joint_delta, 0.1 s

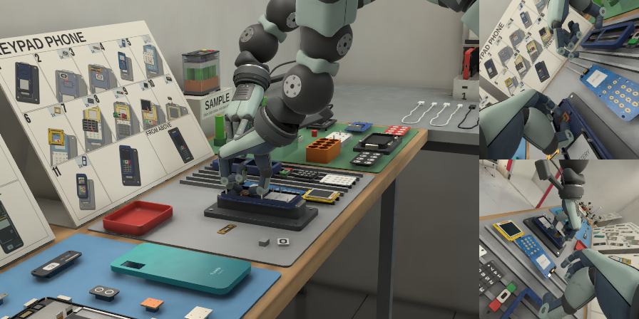R joints 107 24 55 76 30 -45 -107, 531 -74 54, -10 0 -99, -1 100 0, 35, tips 13 7 93, 13 72 94, 5 36 62, -8 33 55. L joints 131 -5 33 120 36 24 21, 482 65 29, 6 1 -100, -100 2 -6, 5, tips 15 -25 91, 15 -48 93, 5 -36 56, -8 -34 50. Torso joints 619. Base. Camera 62 909 354, 43 -86 -28, -90 -44 -2

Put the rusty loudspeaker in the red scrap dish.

R500500500500500500500501t500499501i500500500m500500499r500500499 L503501501501500498499495t500497498i501506497m500500499r500500499
